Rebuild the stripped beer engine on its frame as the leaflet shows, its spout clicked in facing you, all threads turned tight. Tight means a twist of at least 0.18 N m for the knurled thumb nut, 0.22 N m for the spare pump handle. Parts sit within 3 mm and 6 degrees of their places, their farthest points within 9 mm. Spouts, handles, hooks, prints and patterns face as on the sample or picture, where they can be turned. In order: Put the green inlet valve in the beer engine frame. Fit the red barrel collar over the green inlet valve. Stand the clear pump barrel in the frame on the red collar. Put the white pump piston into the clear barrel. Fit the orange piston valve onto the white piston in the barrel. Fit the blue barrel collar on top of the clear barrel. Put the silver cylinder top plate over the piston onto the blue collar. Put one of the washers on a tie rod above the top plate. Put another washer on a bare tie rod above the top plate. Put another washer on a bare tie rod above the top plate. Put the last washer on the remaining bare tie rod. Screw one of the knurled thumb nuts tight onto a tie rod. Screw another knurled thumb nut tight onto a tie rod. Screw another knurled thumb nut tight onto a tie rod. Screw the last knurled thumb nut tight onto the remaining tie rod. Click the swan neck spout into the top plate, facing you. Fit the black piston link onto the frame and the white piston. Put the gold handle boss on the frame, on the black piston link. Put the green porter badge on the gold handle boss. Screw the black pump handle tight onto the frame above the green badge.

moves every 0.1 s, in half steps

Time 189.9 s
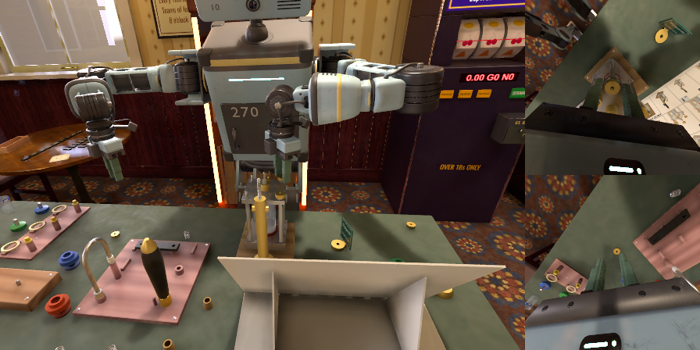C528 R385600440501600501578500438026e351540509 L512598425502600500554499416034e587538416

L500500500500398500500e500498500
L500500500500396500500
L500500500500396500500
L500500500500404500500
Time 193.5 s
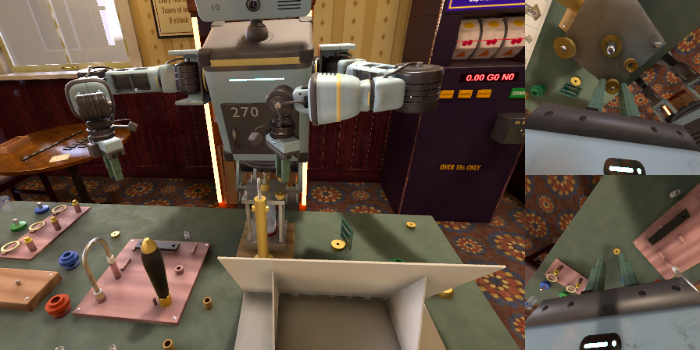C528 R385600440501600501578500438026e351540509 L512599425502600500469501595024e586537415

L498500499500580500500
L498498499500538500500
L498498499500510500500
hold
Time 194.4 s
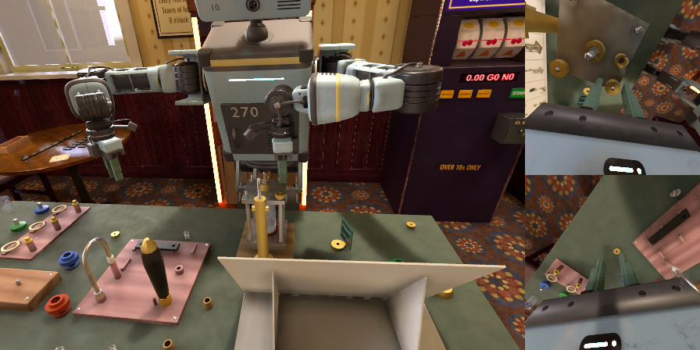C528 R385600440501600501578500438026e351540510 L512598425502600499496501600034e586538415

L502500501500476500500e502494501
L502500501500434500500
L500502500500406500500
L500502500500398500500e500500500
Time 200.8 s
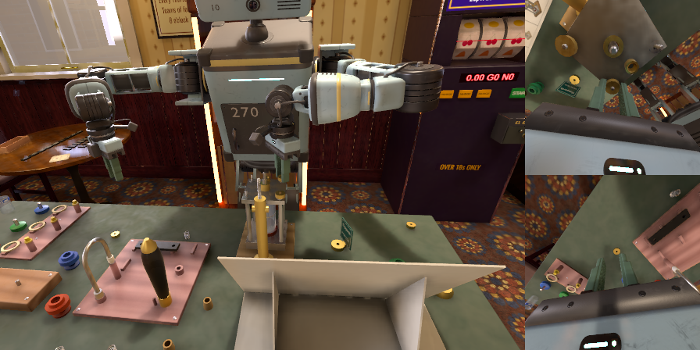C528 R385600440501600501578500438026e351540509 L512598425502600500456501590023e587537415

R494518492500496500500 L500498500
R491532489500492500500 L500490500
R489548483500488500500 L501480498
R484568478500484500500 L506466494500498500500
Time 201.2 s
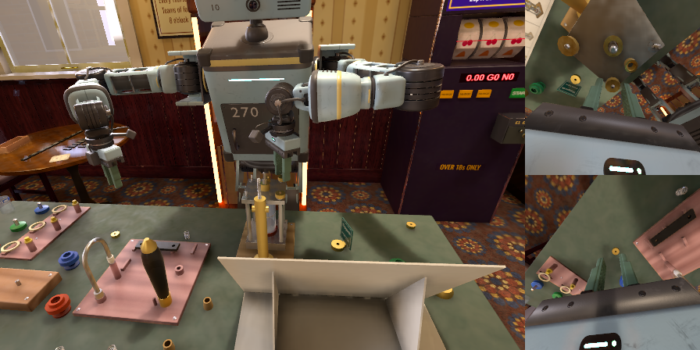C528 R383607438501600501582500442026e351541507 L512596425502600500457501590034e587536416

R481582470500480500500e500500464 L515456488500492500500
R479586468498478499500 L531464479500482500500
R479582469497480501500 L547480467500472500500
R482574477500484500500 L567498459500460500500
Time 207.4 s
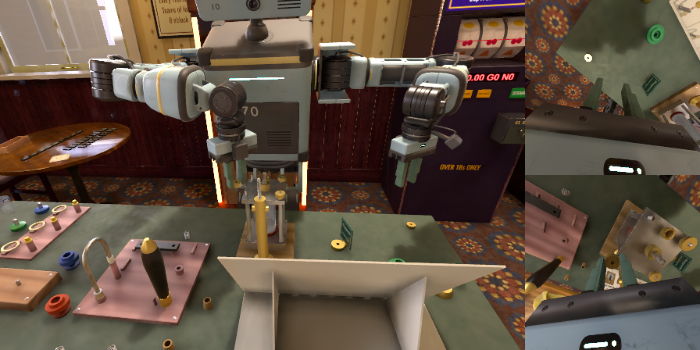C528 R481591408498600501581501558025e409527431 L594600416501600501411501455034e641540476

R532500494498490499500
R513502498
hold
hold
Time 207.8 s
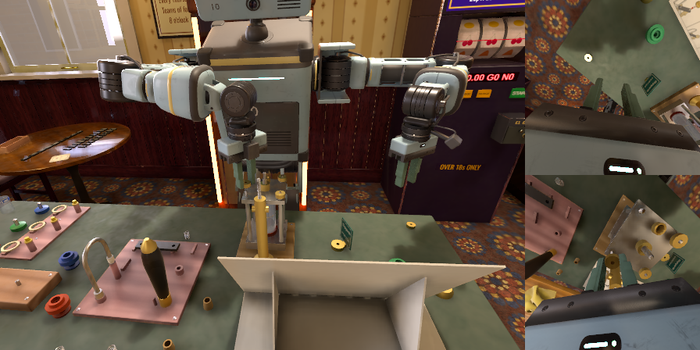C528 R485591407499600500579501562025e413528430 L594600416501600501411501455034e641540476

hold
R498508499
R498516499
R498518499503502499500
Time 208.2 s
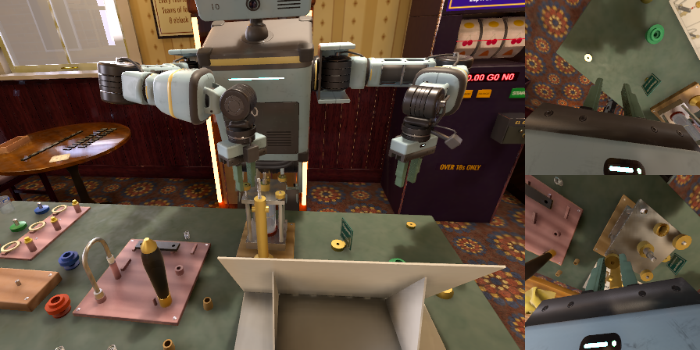C528 R485593407499600500579501562025e413529430 L594600416501600501411501455034e641540476

R500516500
R500510500500500500500
hold
hold
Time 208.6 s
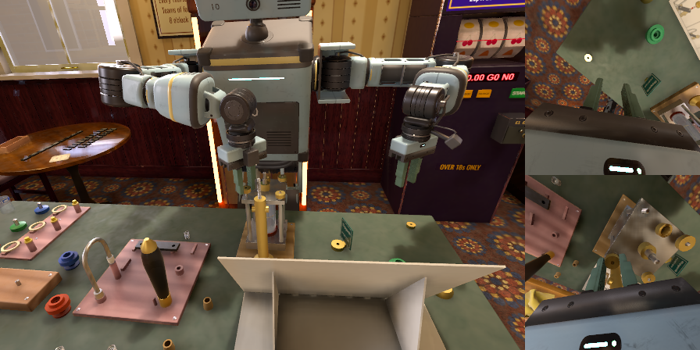C528 R485595407499600501579500561025e413530429 L594600416501600501411501455034e641540476

R500506500
R500512500
R500514500
R500512500
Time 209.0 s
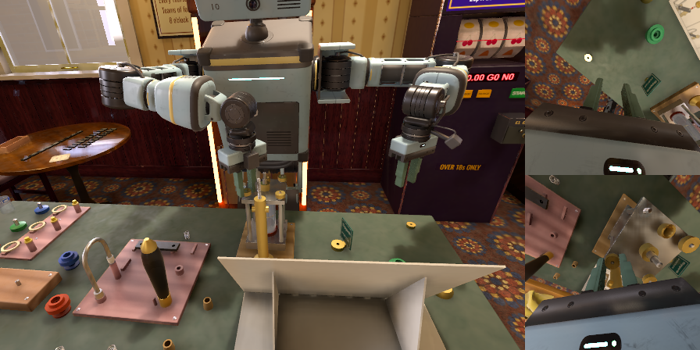C528 R485598407499600501579500561025e413531429 L594600416501600501411501455034e641540476

hold
R498504499500508500500
R498504499500546500500
R498504499500586500500e500490500
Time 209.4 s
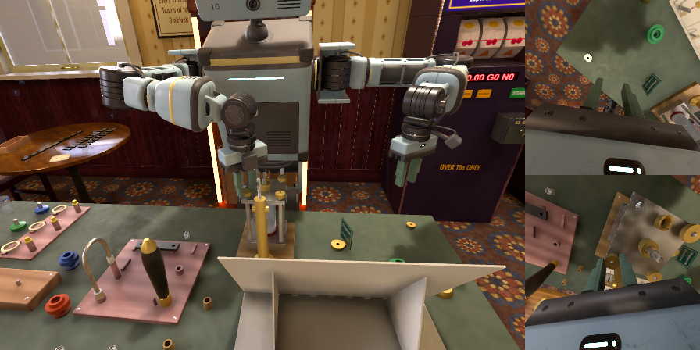C528 R485598407499600501591500541025e413532429 L594600416501600501411501455034e641540476

R500504500500604500500
R499504502499608502500
R499504502500610500500
R499504502500610500500e504488501
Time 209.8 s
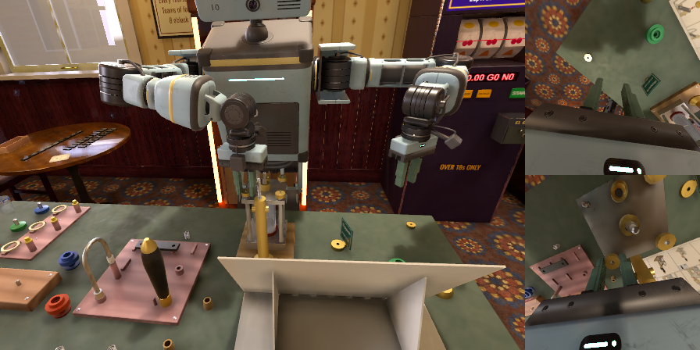C528 R485598407499600500593501462025e413530429 L594600416501600501411501455034e641540476

R500504500502608501500
R500504500502608501500
R500504500500608500500
R500504500499610502500e506486500
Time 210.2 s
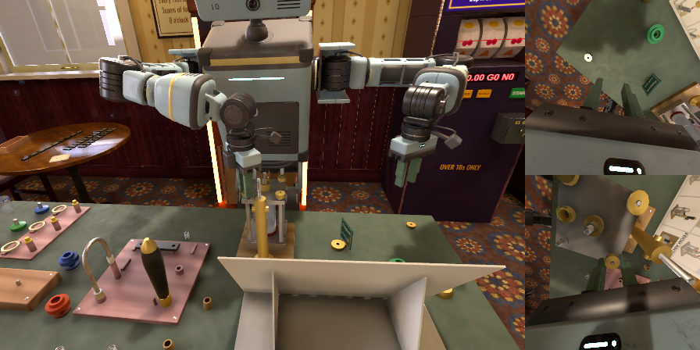C528 R485598407500600501545501411025e414527430 L594600416501600501411501455034e641540476

R500504500501610503500
R500504500500608500500
R500504500500608500500e504486501
R500504500500608500500
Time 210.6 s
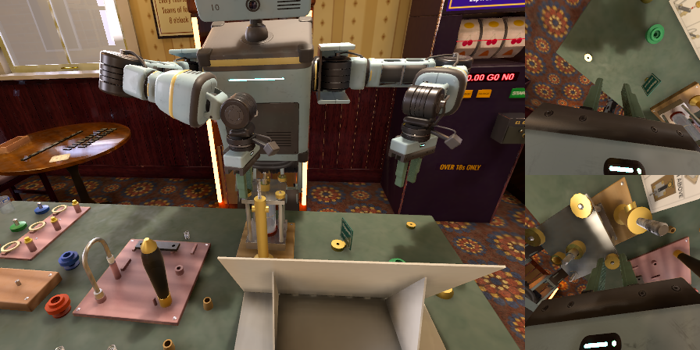C528 R485598407499600501456500410025e415524430 L594600416501600501411501455034e641540476

R500504500500608500500
R500504500500608500500e506486502
R500504500500610500500
R500504500500610500500
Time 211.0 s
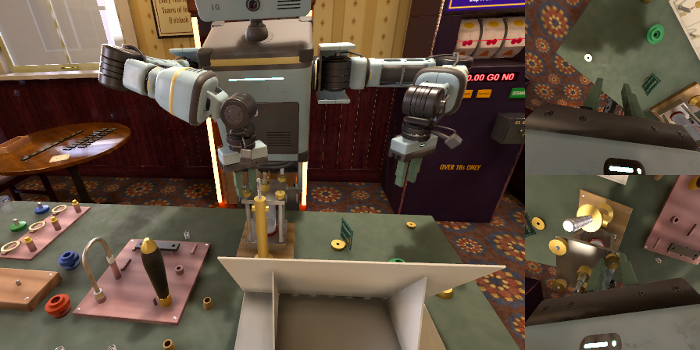C528 R485598407499600500408500461025e416521430 L594600416501600501411501455034e641540476

R500504500502608501500e508482503
R500504500502608501500
R500504500499608502500
R500504500499608502500
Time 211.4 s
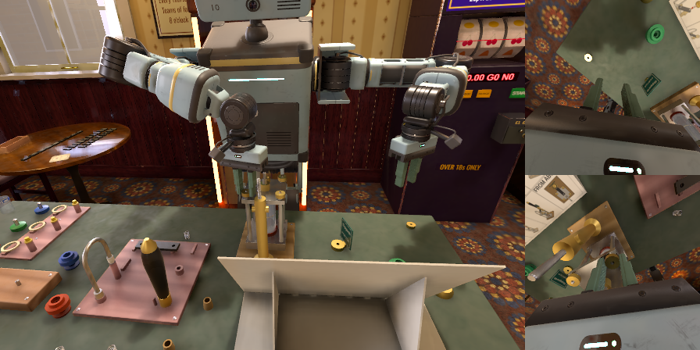C528 R485598407499600500413499550025e417517431 L594600416501600501411501455034e641540476

R499504502501608503500e511480504
R499504502502608501500
R499504502502610501500
R499504502501602503500e520476505
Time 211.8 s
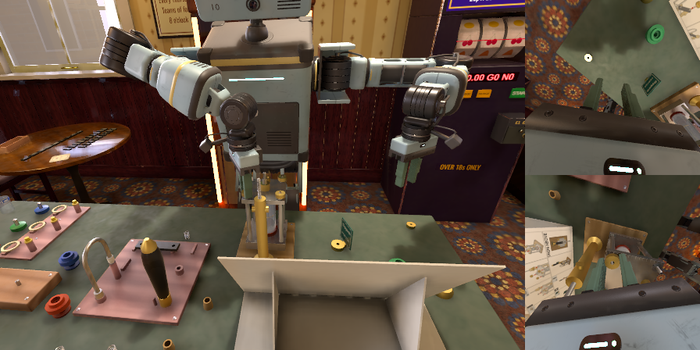C528 R485598406500600500468500595025e419513432 L594600416501600501411501455034e641540476

R499504502501562503500
R499504502502522501500
hold
hold
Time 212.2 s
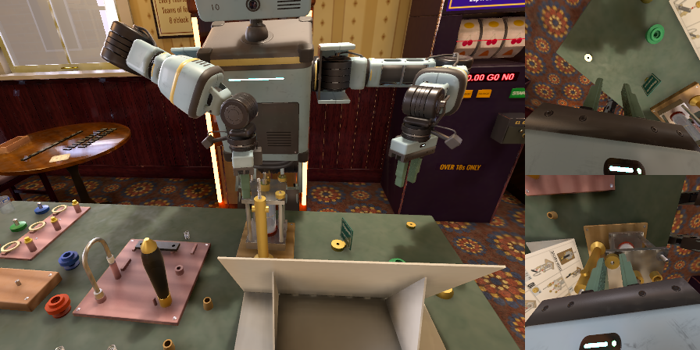C528 R485598406499600500495500600025e421510432 L594600416501600501411501455034e641540476

R499504502502500501510
hold
hold
hold
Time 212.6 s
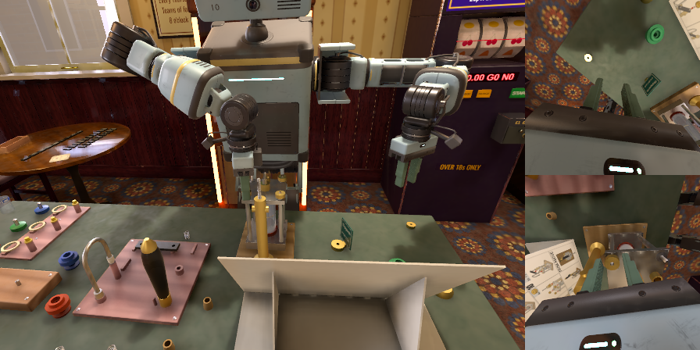C528 R485598406499600501495499600035e421511432 L594600416501600501411501455034e641540476

R502500501500476500500
R502500501500432500500
R500500500501404498500
R498500499501396498500
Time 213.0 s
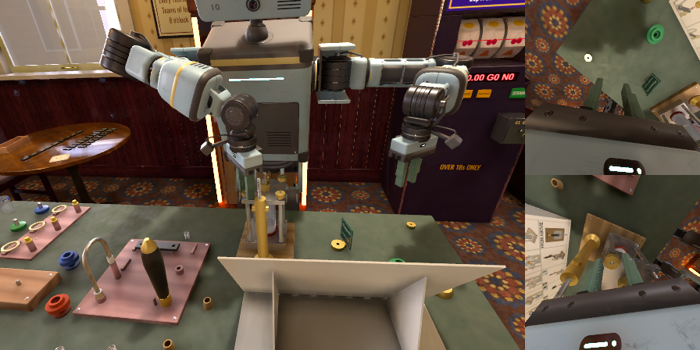C528 R485598407499600501445499584035e420514431 L594600416501600501411501455034e641540476

R498500499500394500500
R500500500500394500500
R500500500501394498500
R501500498499394497500e494512498
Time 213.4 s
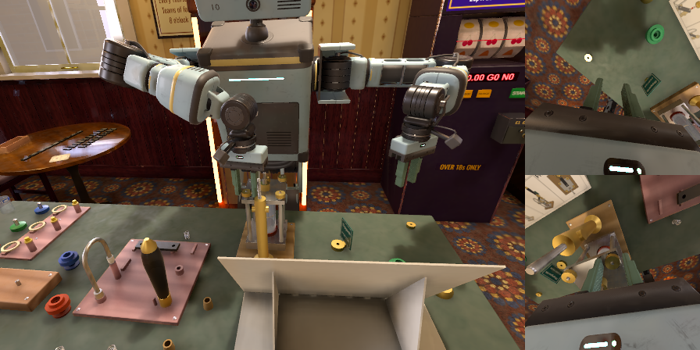C528 R485598407499600501402499518035e417519430 L594600416501600501411501455034e641540476

R500500500498394499500
R500500500500394500500
R500500500500394500500
R500500500500394500500
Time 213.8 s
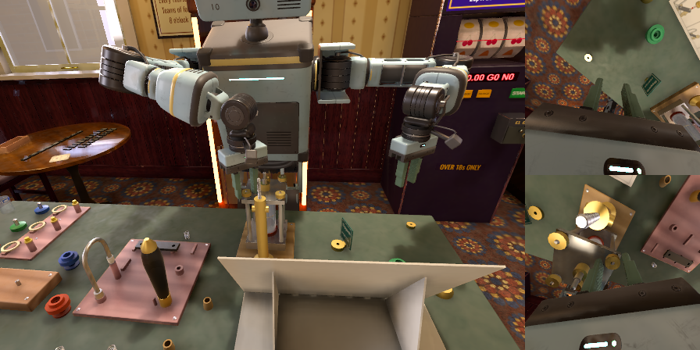C528 R485598407499600501419499442035e416522430 L594600416501600501411501455034e641540476

R500500500500394500500
R500502500500394500500
R500500500501394498500
R498500499500394500500e496508499
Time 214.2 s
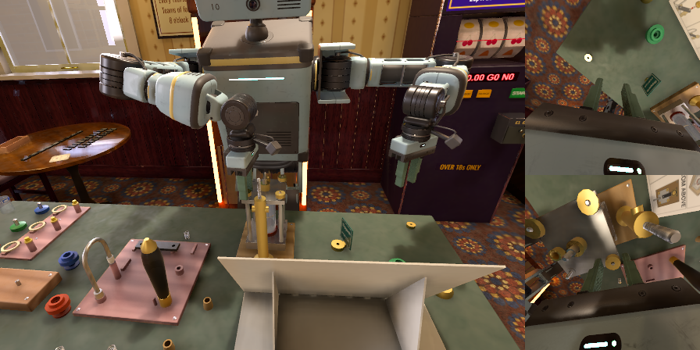C528 R485598407499600501486501401035e414526430 L594600416501600501411501455034e641540476

R498500499500394500500
R502500501500394500500
R502498501500394500500
R500500500500394500500
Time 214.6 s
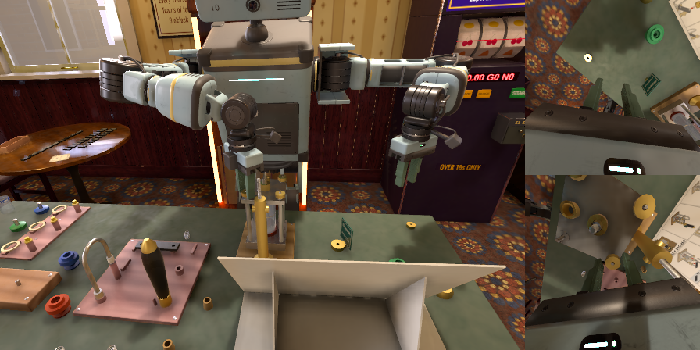C528 R485598407499600500562501421035e414528429 L594600416501600501411501455034e641541476

R498502499500396500500e500504500
R500502500500394500500
R501498498500394500500
R500500500502394501500
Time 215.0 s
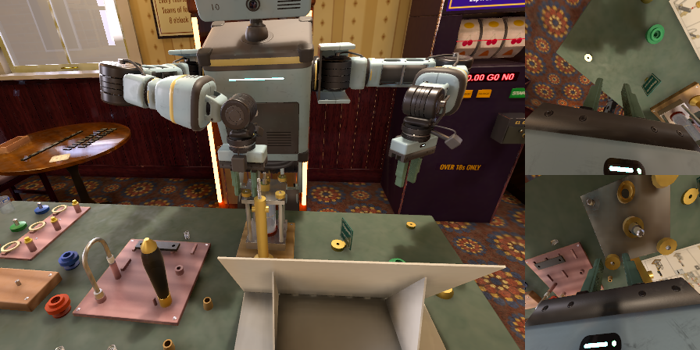C528 R485598407499600500599501490035e413529429 L594600416501600501411501455034e641540476

R500500500500394500500
R500502500500394500500
R498500499500418500500
R499500497500460500500
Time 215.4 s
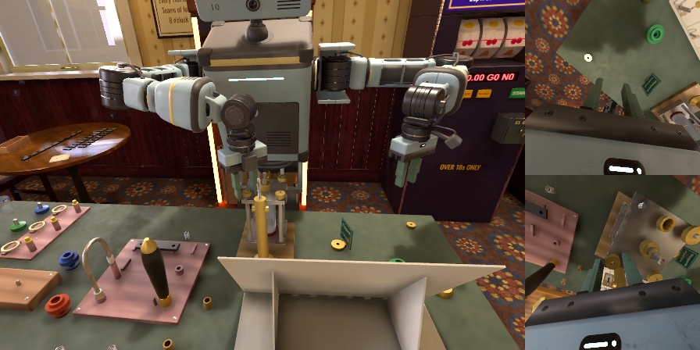C528 R485598407499600500585501553035e413532429 L594600416501600501411501455034e641540476

R499500497
hold
hold
R500500500500500500465
hold
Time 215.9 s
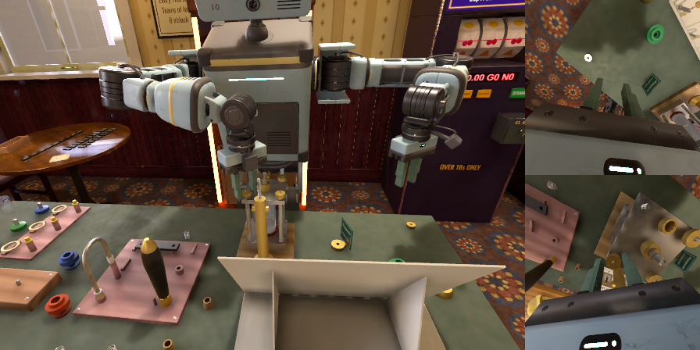C528 R485598406499600501584500555027e413532429 L594600416501600501411501455034e641540476

hold
hold
R496500499500526500500
R496500499500570500500e502490501
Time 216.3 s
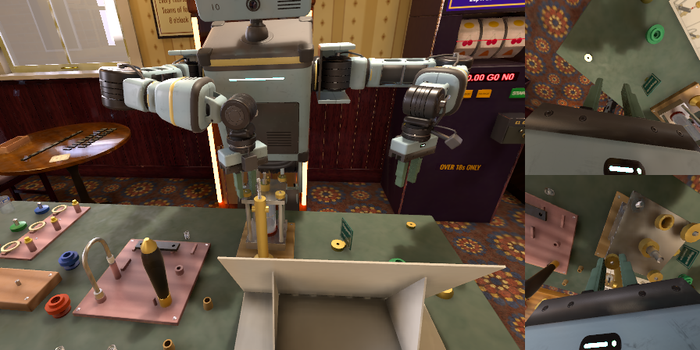C528 R485598407499600501591500542024e413532429 L594600416501600501411501455034e641540476

R496500499500598500500
R496500499500608500500
R496500499500610500500e502488501
R496500499502610501500
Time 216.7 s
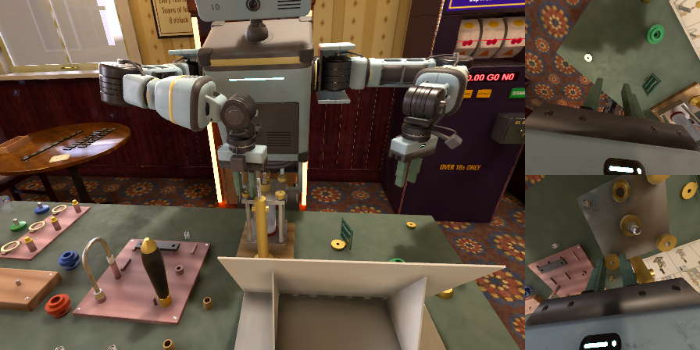C528 R485598406499600501593501464024e413530429 L594600416501600501411501455034e641540476

R498500499502610501500
R499500497499610502500
R499500497499608502500e504484501
R499500497499610502500
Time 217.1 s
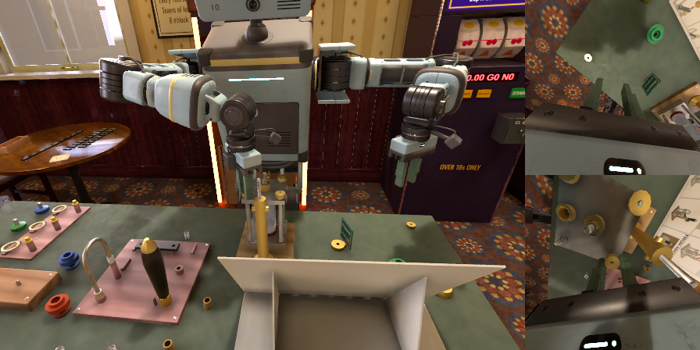C528 R485598407499600501538501408024e414528429 L594600416501600501411501455034e641540476

R499500497499610502500
R499500497500610500500e501484503
R499500497500610500500
R499500497499610502500
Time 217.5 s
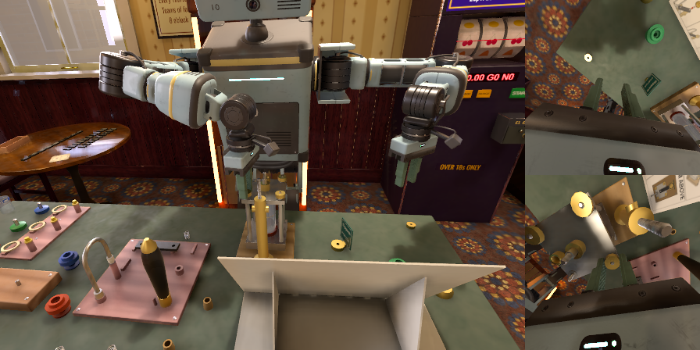C528 R485598407499600501458501409024e414525430 L594600416501600501411501455034e641540476

R499500497499608502500
R499500497500610500500e506484502
R499500497500610500500
R499500497499610502500
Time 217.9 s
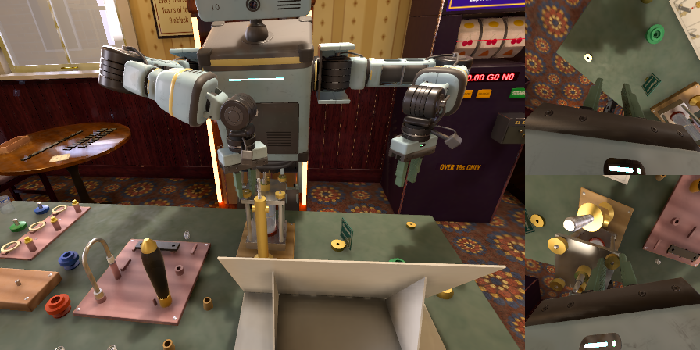C528 R485598407499600501405500468024e415522430 L594600416501600501411501455034e641540476

R499500497499610502500e509478503
R499500497499610502500
R499500497499610502500
R499500497499608502500
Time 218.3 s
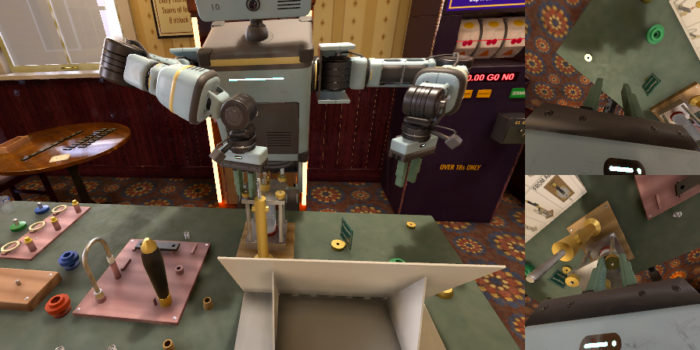C528 R485598406499600501412499548023e417518431 L594600416501600501411501455034e641540476

R498500499500608500500e511478504
R498500499499608502500
R498500499499608502500
R498500499499608502500
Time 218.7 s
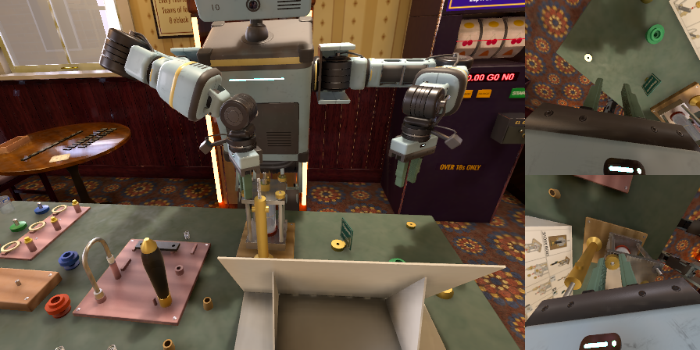C528 R485598406499600500475499597023e419514432 L594600416501600501411501455034e641540476

R498500499501584503500e513480505
R498500499502540501500
hold
hold
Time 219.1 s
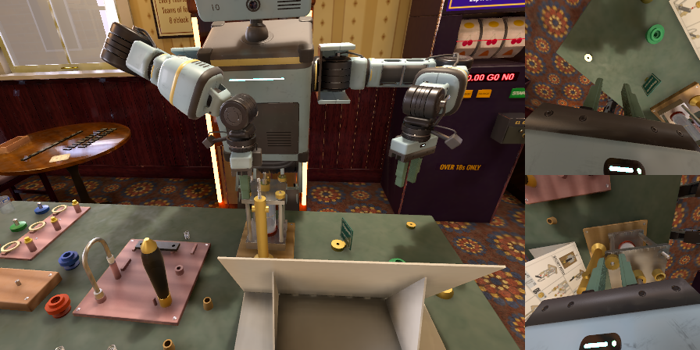C528 R485598406499600501503499600023e421511432 L594600416501600501411501455034e641540476

R500500500500498500511
hold
hold
R500500500
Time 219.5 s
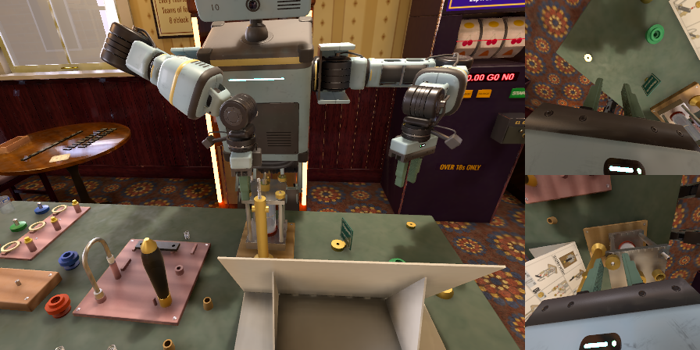C528 R485598406499600500503500600034e421511432 L594600416501600501411501455034e641540476

R500500500500494500500
R500500500500458500500
R500500500500418500500
R500500500500400500500
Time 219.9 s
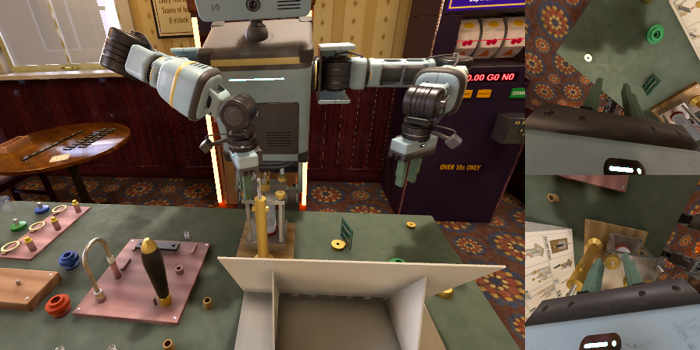C528 R485598406499600501462499593034e420513432 L594600416501600501411501455034e641540476

R498500499500396500500
R500500500500396500500
R500500500500396500500
R500500500500396500500e494512498
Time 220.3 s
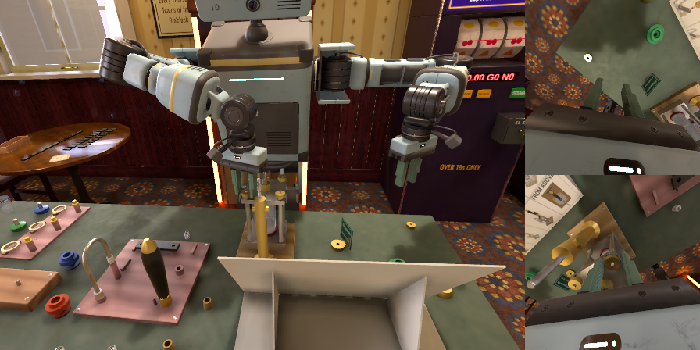C528 R485598406499600501408499538034e417518431 L594600416501600501411501455034e641540476

R501500498501398498500
R500500500500398500500
R500500500500396500500
R500500500500396500500
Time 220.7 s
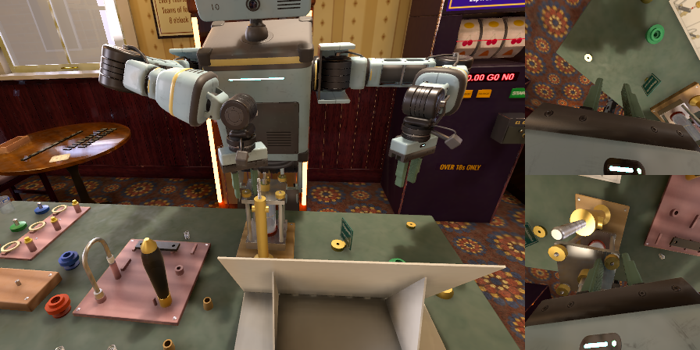C528 R485598406499600501408499462034e416521430 L594600416501600501411501455034e641540476

R500500500501398498500
R500500500501398498500
R498500499500396500500e496508499
R500500500500396500500
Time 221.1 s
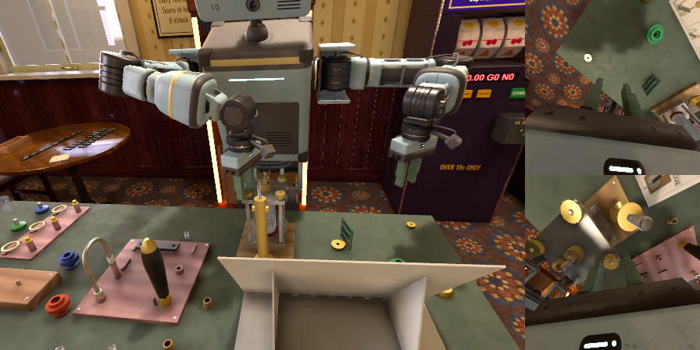C528 R485598406499600501462500408034e415524430 L594600416501600501411501455034e641540476

R500500500500396500500
R501500498500398500500
R500500500500398500500
R500500500501396498500e496506501
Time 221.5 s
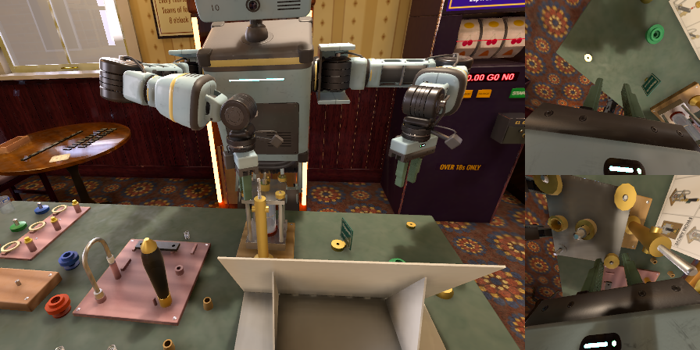C528 R485598406499600501538501408034e414527429 L594600416501600501411501455034e641541476

R500500500501396498500
R500500500500396500500
R500500500500396500500
R500500500500398500500
